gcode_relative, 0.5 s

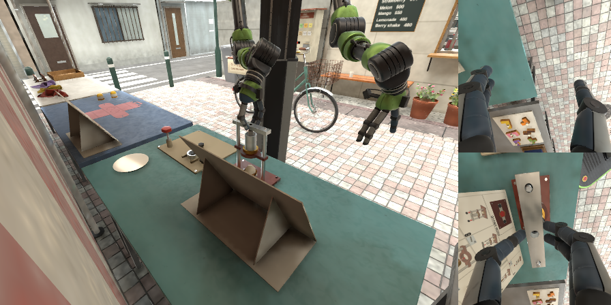R 642 -92 1042, -2 2 -100, -80 60 2, 26, tips 0 -22 145, 12 21 147, -12 22 147. L 660 325 1031, 0 0 -100, -58 82 0, 126, tips 0 75 145, 12 -74 147, -12 -74 147. Base. Camera 1359 -35 1358, -84 -17 -52, -17 98 -4

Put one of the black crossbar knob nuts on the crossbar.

T1 G91 G1 X-2.4 Y-5.8 Z22.2 A0.3 B0.3 C0.7 S42.6
T1 M100 (thumb) 0.0 -7.4 0.2
T1 M100 (index) 0.0 7.3 0.2
T1 M100 (middle) 0.0 6.3 0.2
